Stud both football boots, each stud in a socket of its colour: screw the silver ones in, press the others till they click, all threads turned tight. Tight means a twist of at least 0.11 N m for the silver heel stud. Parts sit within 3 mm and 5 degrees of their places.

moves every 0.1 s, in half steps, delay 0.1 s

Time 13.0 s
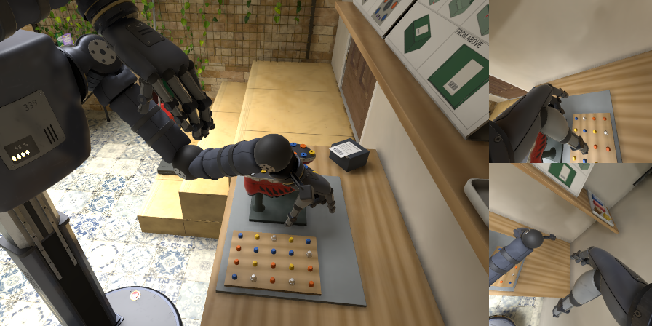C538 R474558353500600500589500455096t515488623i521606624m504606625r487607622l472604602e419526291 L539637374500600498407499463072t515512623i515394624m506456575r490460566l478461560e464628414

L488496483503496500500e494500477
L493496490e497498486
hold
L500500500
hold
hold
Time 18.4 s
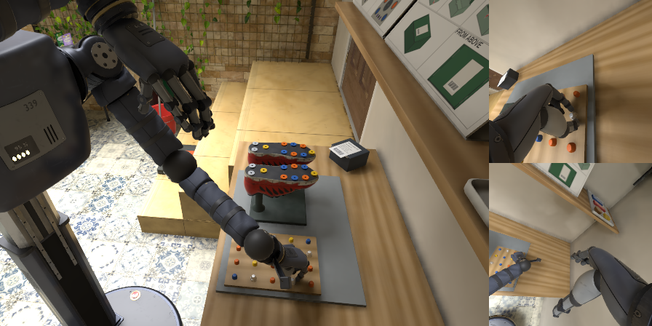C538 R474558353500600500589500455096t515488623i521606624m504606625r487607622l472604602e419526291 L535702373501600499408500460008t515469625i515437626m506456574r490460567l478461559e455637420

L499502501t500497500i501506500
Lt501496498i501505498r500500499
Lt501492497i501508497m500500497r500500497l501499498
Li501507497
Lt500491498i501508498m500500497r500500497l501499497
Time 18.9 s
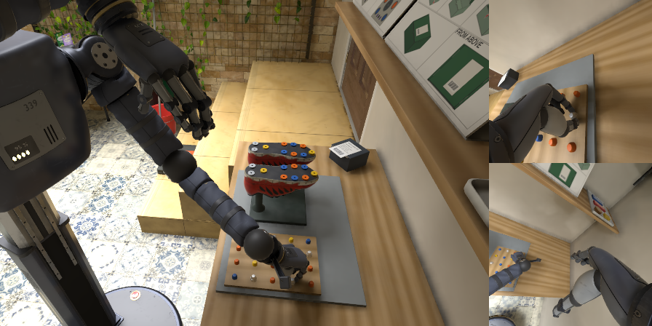C538 R474558353500600500589500455096t515488623i521606624m504606625r487607622l472604602e419526291 L535702374501600499408500460004t515467624i516440626m506456573r490460565l478461559e455637420

L499494501500496500500m500500497r500500497
L497484503500494500500t501492498m500500497r500500497l500500498
L499466507500490500500m500500497r500500497l500500498
L497452517500486500500
L495438531500482500500m500500497r500499498l500499498e503500525
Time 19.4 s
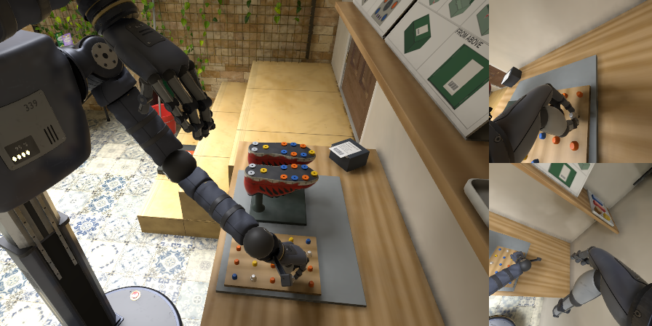C538 R474558353500600500589500455096t515488623i521606624m504606625r487607622l472604602e419526291 L534699374501600500410500456004t515467624i516440626m507456568r490460561l479460555e455637421

L491430544501478501500e503502534
L488422558501478501500e499504538
L486420567500478500500m500500498r500499498l500500499e495504543
L484422574500478500500e496502544
L483426578501476501500e499500544
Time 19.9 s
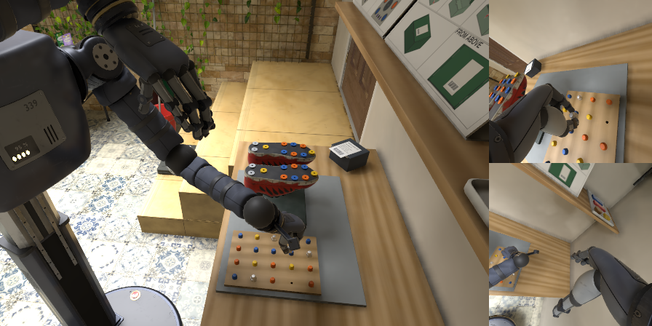C538 R474558353500600500589500455096t515488623i521606624m504606625r487607622l472604602e419526291 L532679387501600500420501440004t515467624i516440626m507456565r490459558l478459553e455638430

L483430581501476501500
L483434584500478500500
L485438588499478501500
L482442591500478503500
L482444591501478501500e482508510
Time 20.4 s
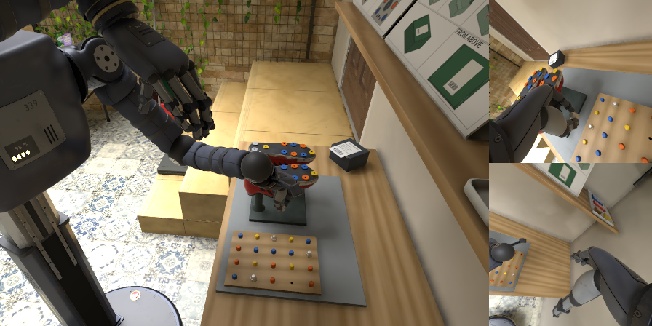C538 R474558353500600500589500455096t515488623i521606624m504606625r487607622l472604602e419526291 L528660410501600499435500424004t515467624i516440626m507456564r490458557l478459552e454638443

L483448592501478499500e463528461
L479458597501476501500e462528444
L478466601501476501500e474518458
L479470602501476501500e486508480
L479476605501478501500e493504493
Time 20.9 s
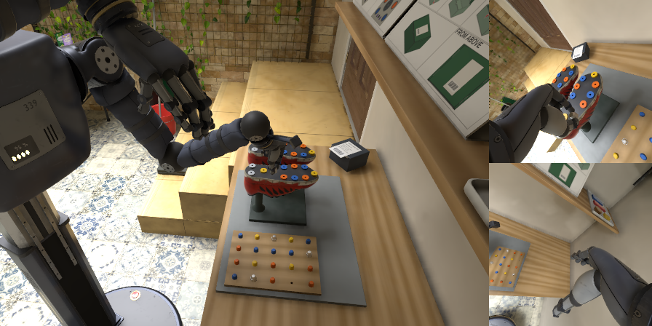C538 R474558352500600500589500455096t515488623i521606624m504606625r487607622l472604602e419526291 L523647436501600499453499412004t515467624i516440626m507456564r490458557l478459552e447642438

L479484608503478500500e497502500
L479490608503478500500e497502497
L479496605501478501500e501498504
L480504601501478501500e503498503
L480516592503478500500e500500506
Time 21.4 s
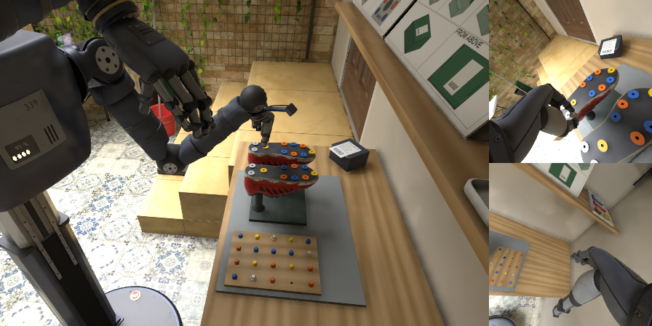C538 R474558353500600500589500455096t515488623i521606624m504606625r487607622l472604602e419526291 L517643465500600499472499404004t515467624i516440626m507456564r490458557l478459552e446643437

L484524577501480499500
L491524552503486500500
L495522528501490501500
L499514510
hold
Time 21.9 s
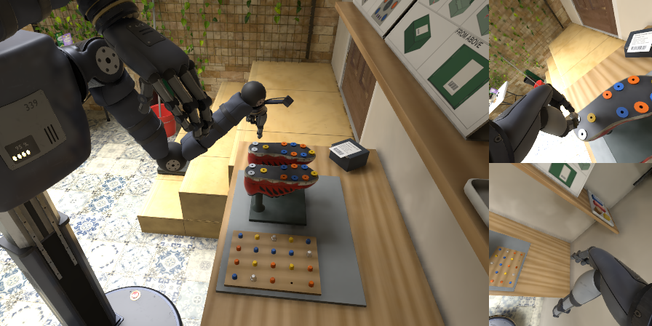C538 R474558353500600500589500455096t515488623i521606624m504606625r487607622l472604602e419526291 L514649483500600500487500401004t515467624i516440626m507456564r490458557l478459552e445643440

L499500499
hold
hold
hold
hold
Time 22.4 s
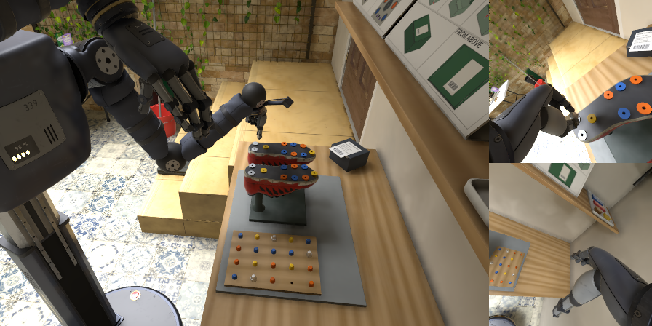C538 R474558353500600500589500455096t515488623i521606624m504606625r487607622l472604602e419526291 L514649483500600500488500401004t515467624i516440626m507456564r490458557l478459552e445643440

hold
L496496501
L489492506
L485494507
L485500507
L490502504
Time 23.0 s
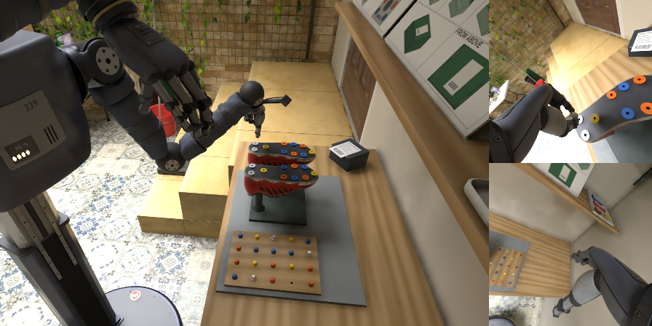C538 R474558353500600500589500455096t515488623i521606624m504606625r487607622l472604602e419526291 L512648484500600500488500401004t515467624i516440626m507456564r490458557l478459552e444643440

hold
hold
hold
hold
L500516500
L497532500
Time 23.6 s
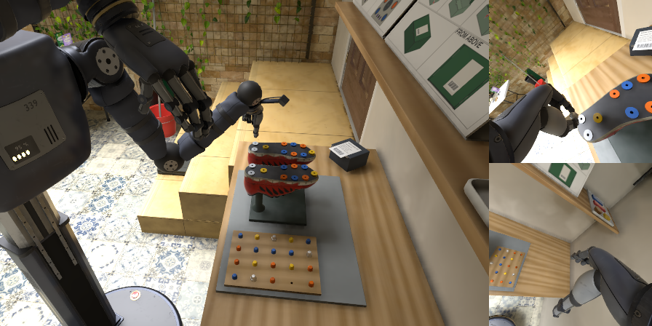C538 R474558353500600500589500455096t515488623i521606624m504606625r487607622l472604602e419526291 L511649485500600500488500401004t515467624i516440626m507456564r490458557l478459552e443644440

L497532500
L500522500
L500516500
L500512500
L500506500
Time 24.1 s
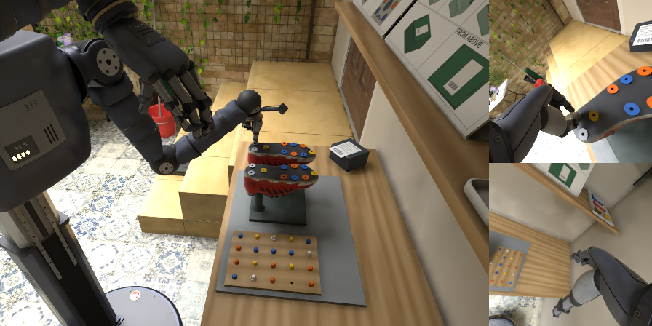C538 R474558353500600500589500455096t515488623i521606624m504606625r487607622l472604602e419526291 L511656485500600500488500401004t515467624i516440626m507456564r490458557l478459552e440645439

hold
hold
L501502499501526499500t502490497i502513495r500499499
L501502499500556500500t502489497m500499499l500499499e452512535
L500500500500580500500i502513495
L503500500500596500500
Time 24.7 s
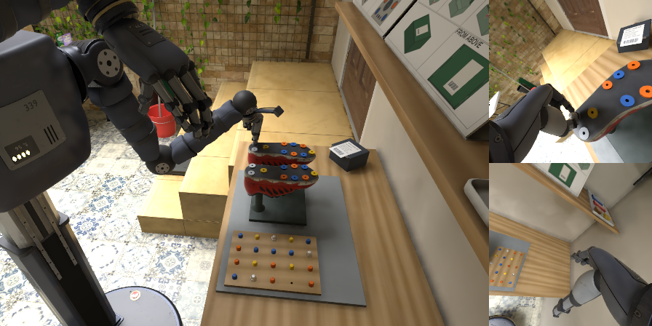C538 R474558352500600500589500455096t515488623i521606624m504606625r487607622l472604602e419526291 L511656485500600500469500405003t515466624i516440626m507455564r490458557l478459552e435647442

L503500500500602500500m500500499r499499499
L503502497499604499500
L503502497499604499500i502512496
L503500497499604499500
L503502497499604499500
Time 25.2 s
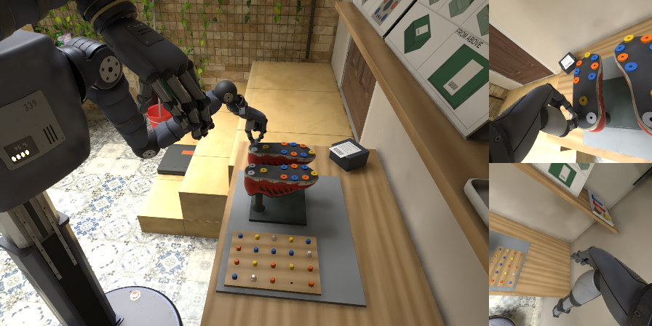C538 R473558353500600500589500455096t515488623i521606624m504606625r487607622l472604602e419526291 L511656485499600501405500470004t516467625i516441625m507455563r490457556l478458551e419644463

L504502496499604499500
L504502496499604499500
L503502494497604500500e542450560
L501502496499604501500
L501502496500604500500
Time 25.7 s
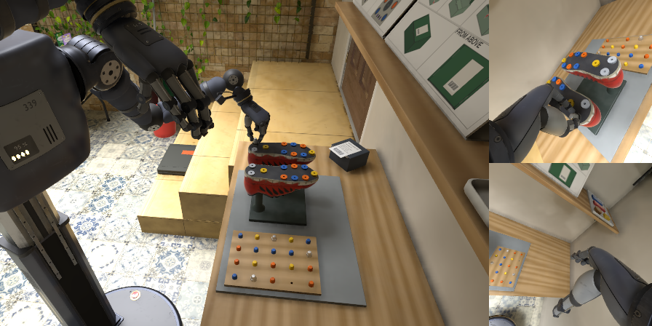C538 R473558353500600500589500455096t515488623i521606624m504606625r487607622l472604602e419526291 L511656485500600501422500563005t517468625i516442625m507455563r490457556l478458551e422632484

L501502496499606501500t499486496i502510497
L503502494499606501500e576424540
L503502494499602501500e570402545
L500502497499598501500e571406530
L500502497499586501500e565426510
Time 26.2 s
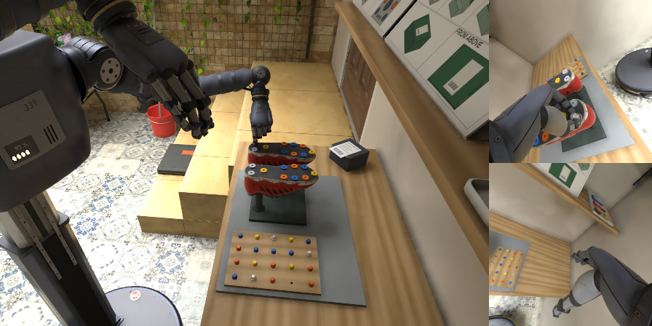C538 R473558353500600500589500455096t515488623i521606624m504606625r487607622l472604602e419526291 L511656484501600501509499600005t518469625i517444625m507455563r490457556l478458551e440611496

L501500496499570501500t497486496i501509497e552442501
L500496497500542500500e533462501
L500492497
Le503492503
hold
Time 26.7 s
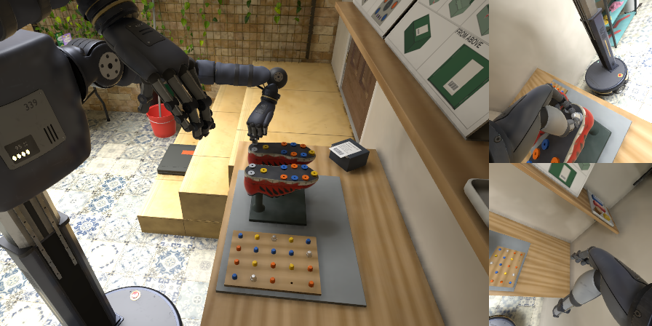C538 R474558353500600500589500455096t515488623i521606624m504606625r487607622l472604602e419526291 L511655484501600500557499582003t517467625i516444625m507455563r490457556l478458551e451598498

hold
L500506500501496501500t499491497i501506498
L501510504500494503500t499496499i500502499
L500510503499490501500t500501500i500499500
L500510503500482500500t500503500i500499500
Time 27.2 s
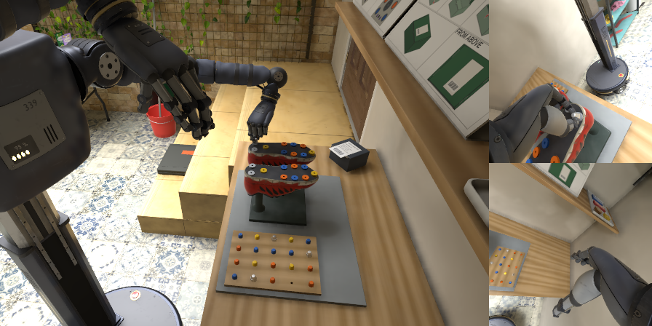C538 R474558353500600500589500455096t515488623i521606624m504606625r487607622l472604602e419526291 L511655485501600500555500583003t516466624i516442625m507455563r490457556l478458551e451597498

L501510501501464501500t500504500i500498500
L501506501501444501500t500504500i499497500
L499502499501424501500t500505500i499495499m500500502r500500503l500500502
L496500499500412500500t499502500i499494499m500501507r500502506l501502505
L496498501500404500500i499496500m500501505r500501504l501503504
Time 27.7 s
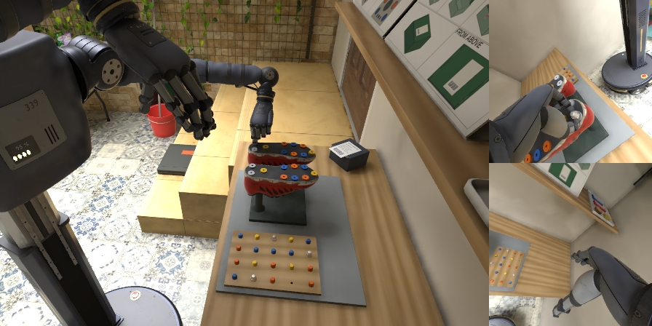C538 R474559353500600500589500455096t515488623i521606624m504606625r487607622l472604602e419526291 L511657485500600500516500599011t516472624i515437625m507455563r490457557l478458552e442599502

L499498501500400500500i500499501m499501507r500502505l501502504
L500500500500400500500m499500505r500501504l500500503
L500500500500400500500m500500505r500502503e415526499
L500500500501402499500r500500502l501500502
L499500499500404497500r500500502l501500501e440540478
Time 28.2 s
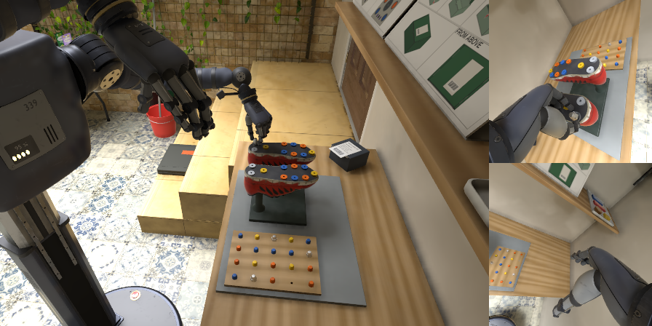C538 R474558353500600500589500455096t515488623i521606624m504606625r487607622l472604602e419526291 L511657485499600500430499572013t515473624i515434626m506456573r490460564l478461558e418608504

L500500497499402499500l501500501e458560460
L501498499499400499500
L501500499500400500500
L501502499501400501500
L503502500501398501500
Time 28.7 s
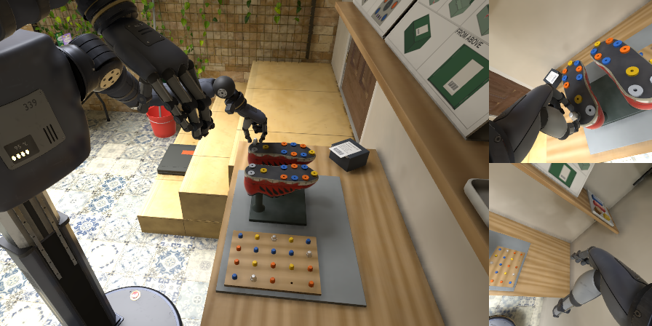C538 R474558353500600500589500455096t515488623i521606624m504606625r487607622l472604602e419526291 L511657485501600500401501488013t515473624i515434626m507456574r490460566l479461559e408621495

L503500500500398500500t500497500i500504500
L501500499500412500500t500495500i500506500
L499502499500430503500t500495500i500507500
L499502499500456503500t500495500i501507500
Lt500495500i501502499
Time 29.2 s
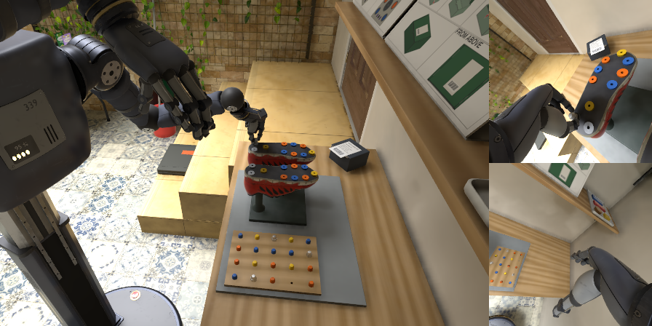C538 R474558353500600500589500455096t515488623i521606624m504606625r487607622l472604602e419526291 L511657485501600500443501418006t515468624i515439626m507456574r490460566l479461559e421634481

Lt500498499i501506498
Lt501494498i501510497m500500499r500500499l500500499
Lt501490497i502514496m500500497r500500497l500500497
L497500500500504500500t501489496i502514495
L497500500500508500500m500500497r500500497l501500497
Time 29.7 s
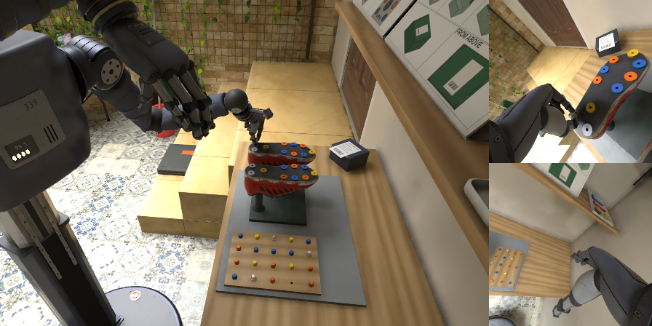C538 R474558353500600500589500455096t515488623i521606624m504606625r487607622l472604602e419526291 L511657485501600500450501414004t515467624i516441626m507456573r490460565l479461558e423635479

L497500500501528501500m500500497r500500497
L497500500501552501500i502513496m500500497l501499498
L497500500499574501500m500500497r500500497l500500498
L496500501499592501500
L497500500500600500500t500489497m500500497r500499497l500500498
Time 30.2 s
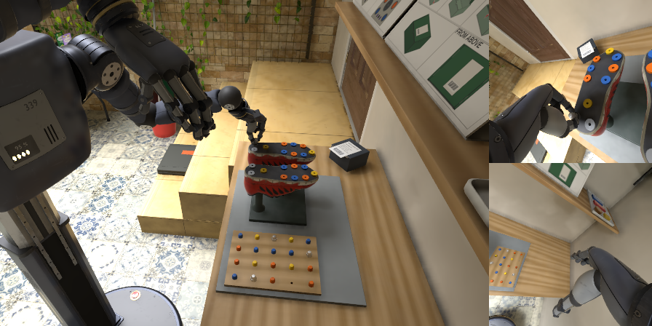C538 R474558353500600500589500455096t515488623i521606624m504606625r487607622l472604602e419526291 L511657485500600500422500438004t516467624i516441626m507456568r490460560l479460554e415631486

L497500500500602500500
L496500501499602499500m500500497r500499498l500499498
L497500503499600499500
L499500501500598500500
L499502501500598500500i502514495m500499498r500499499l500499499e548466522
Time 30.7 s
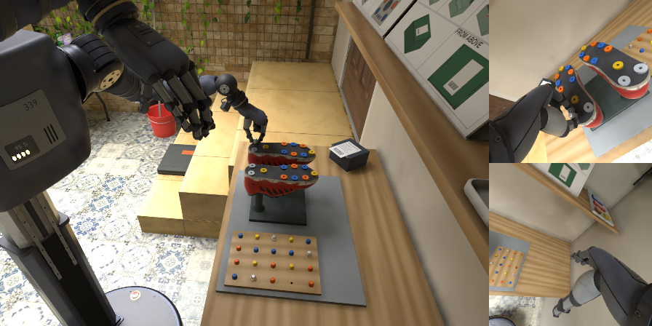C538 R474558353500600500589500455096t515488623i521606624m504606625r487607622l472604602e419526291 L511657485500600500404500527003t516466624i516440626m507456564r490459557l478459552e409614501

L500502503499598501500
L500500503499600501500
L500500503500604500500r499498499
L500502500499604499500
L500502500499602501500
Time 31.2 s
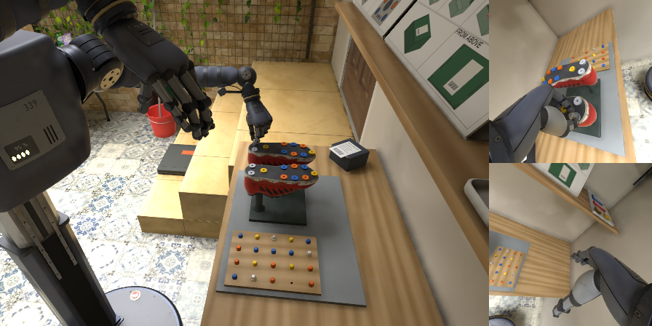C538 R474558353500600500589500455096t515488623i521606624m504606625r487607622l472604602e419526291 L510657485500600501464499593004t516467624i516441626m507455562r490458556l478458551e427604504

L501500501500598500500
L501500504500588500500t499493498i501507498
L500500503500576500500t500499500i500501500
L501498501501554501500t500501500i500499500
L501500501501522501500t500503500i500498500
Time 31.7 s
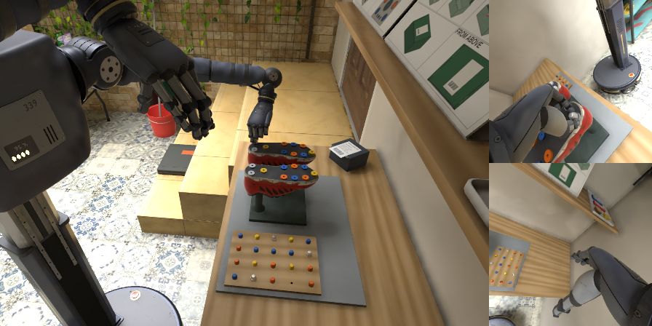C538 R474558353500600500589500455096t515488623i521606624m504606625r487607622l472604602e419526291 L510657485501600500547500588005t517468624i516441626m507455562r489457556l478458551e449596500

L501500501500488500500t499504500i499497500
L499500501500456500500t499504500i499495499m500500502r500501502l500501501
L499500501500434500500t499501500m500501505r500501504l500501504
L499500499500420500500t499500500m500503506r501503504l500501503
L499500499500414500500i500499500m499500505r500501504l501501505
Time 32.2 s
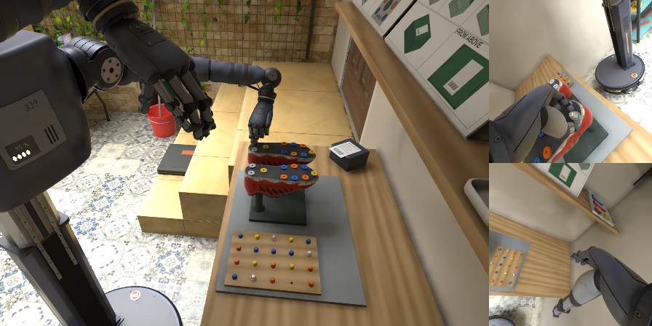C538 R474558353500600500589500455096t515488623i521606624m504606625r487607622l472604602e419526291 L511657485500600500529500596012t516472624i515435625m507455565r490458558l478459552e445596502

L499498499499406499500m499500504r500499504l501500503
L499498501499398499500m500499504r500500504l500500503
L500498503500394500500m500500502r500500502l500500502
L500498500500394500500m500500502r500500502
L499500499500398500500m500500502r500500502l501500501e426540481
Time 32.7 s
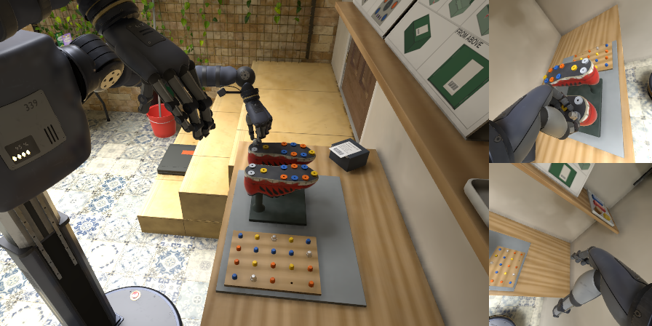C538 R474558353500600500589500455096t515488623i521606624m504606625r487607622l472604602e419526291 L510657485500600500442500582012t515472624i515434625m507456571r490459564l478460558e421605505

L500500497500400500500m500500502e443570459
L503500497500400500500m500500502r500501501l501501501e464574451
L501500499500398500500
L501500499500398500500
L501502499500396500500
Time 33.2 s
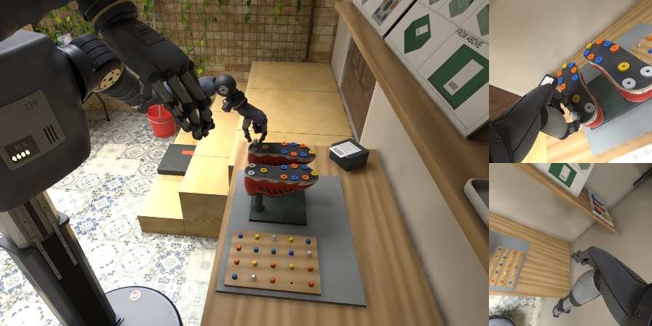C538 R474558353500600500589500455096t515488623i521606624m504606625r487607622l472604602e419526291 L510657485500600500400500500012t515472624i515434625m507457574r490459566l479461559e408620496

L501502499501394501500
L501500499501394501500t500497500i500502500
L501500499501408501500t500495500i500504500
L500502497500426503500t500495500i500504500
L500502497500454503500t500495500i501505500
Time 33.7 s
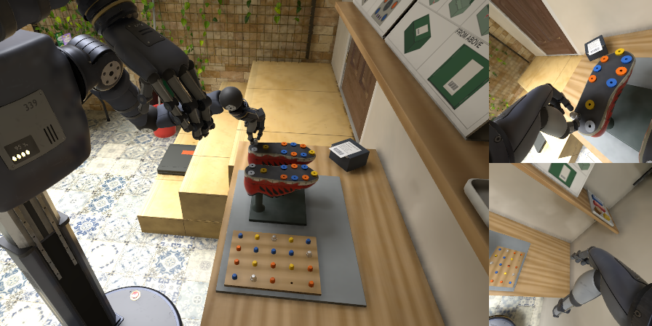C538 R474558353500600500589500455096t515488623i521606624m504606625r487607622l472604602e419526291 L510657485502600500442501419009t515470625i515436625m507457574r490460566l479461559e420635480

Lt500495500i501505500
Lt500499500i500501500
Lt500495498i500504498m500500499
Lt500491497i501508497m500500497r500500497l500500498
L500500500t501488496i502511496
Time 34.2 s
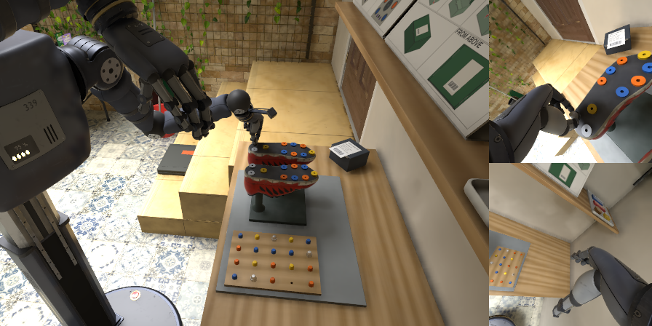C538 R474558353500600500589500455096t515488623i521606624m504606625r487607622l472604602e419526291 L510657485501600500460500409004t516467625i516439625m506457574r490460566l479461559e425636476

Lm500500497r500500497l501500497
L500500500500506500500m500500497r500500497
L500500500500518500500m500500497l501499498
L500498500500540500500m500500497r500500497l500500498
L500500500500564500500
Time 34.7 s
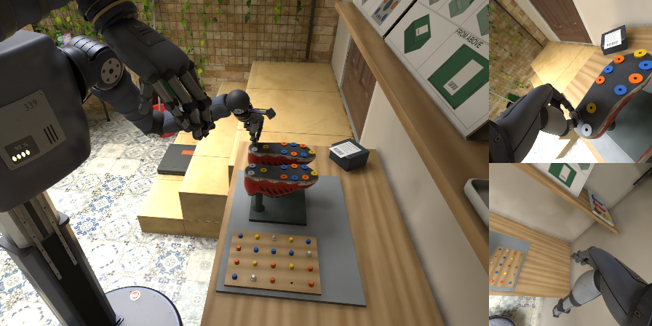C538 R474558353500600500589500455096t515488623i521606624m504606625r487607622l472604602e419526291 L510657485500600500454500411003t516465624i516439625m507456569r490460561l479461556e424636477

L499500501500586500500m500500497r500499497l500500498
L499500501500600500500
L500500500500606500500i501510497m500500497r500499498l500499498
L500500500499606499500
L500500500499602499500m500499498r500499498l500499499
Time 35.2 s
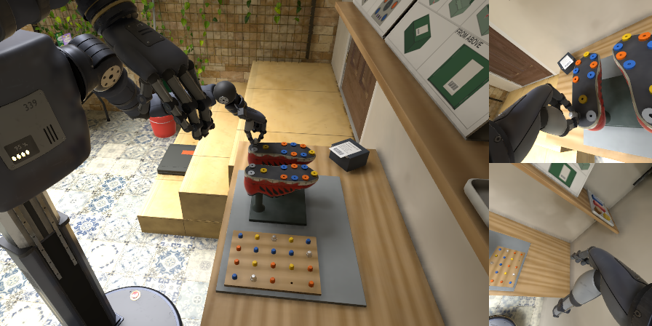C538 R474558353500600500589500455096t515488623i521606624m504606625r487607622l472604602e419526291 L510657485499600501404499473003t516465624i516439625m507456565r490459558l479460553e410625491

L500500500499600499500
L500500500500600500500
L500500500500600500500t500490497r499499499l500499499e554464522
L500500500499604501500
L501500499499606501500
